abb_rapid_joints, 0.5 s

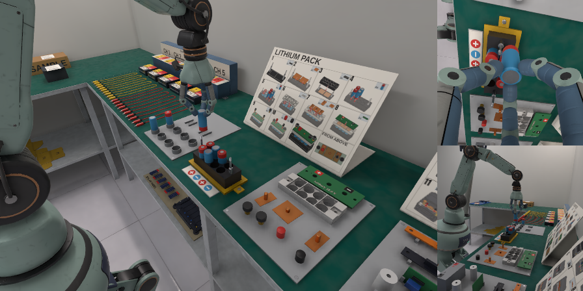R joints -9 7 104 -2 59 31, 421 65 167, 0 0 -100, 93 -36 0, 21, tips 0 -18 147, 16 10 147, -17 10 147. Torso joints 178. Base. Camera 73 -491 490, 48 67 -57, 79 -62 -5
MoveAbsJ [-8.9,6.7,103.8,-1.8,58.7,30.7], vmax, fine, tool0;
g_MoveTo 21.3;
Set_thumb [0.0,-17.5,146.7];
Set_index [16.3,9.8,147.0];
Set_middle [-16.9,9.6,146.6];
Set_torso [178.5];
Set_base [0.0,0.0,0.0];

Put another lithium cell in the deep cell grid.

MoveAbsJ [7.2,6.3,105.5,1.7,57.4,13.6], vmax, fine, tool0;
g_MoveTo 6.5;
Set_thumb [0.0,-11.1,143.8];
Set_index [7.8,4.2,142.4];
Set_middle [-9.3,5.6,143.5];
